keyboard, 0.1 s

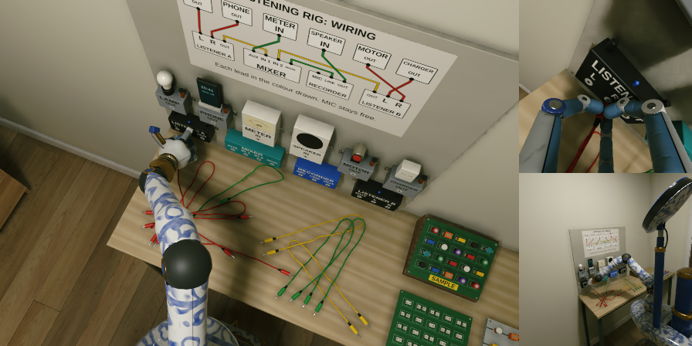R -202 1167 590, 21 57 79, 98 -15 -15, 5, tips 0 -12 133, 5 3 128, -12 8 132. Base. Camera 1282, 1 93 38, 100 -1 0

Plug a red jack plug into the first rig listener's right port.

> a1 f1 s1 x5
